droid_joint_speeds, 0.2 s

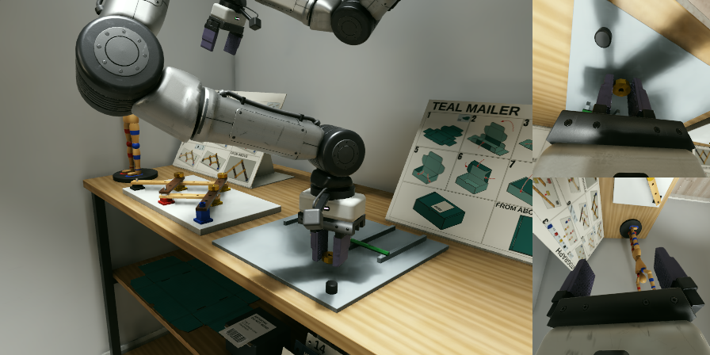R joints 54 -17 -57 73 39 -90 10, 494 237 396, 15 35 -93, -85 53 6, 94. L joints -33 17 -67 100 -25 -73 37, -77 23 42, 0 0 -100, 59 81 0, 26. Torso joints 542. Camera -702 146 336, 97 -3 -25, -3 -100 -1

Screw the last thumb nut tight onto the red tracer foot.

[0.00, 0.00, 0.00, -0.01, 0.00, 0.00, 0.00, 0.00, -0.07, 0.15, -0.01, 0.47, 0.02, -0.28, 0.09, 1.00, 0.001]
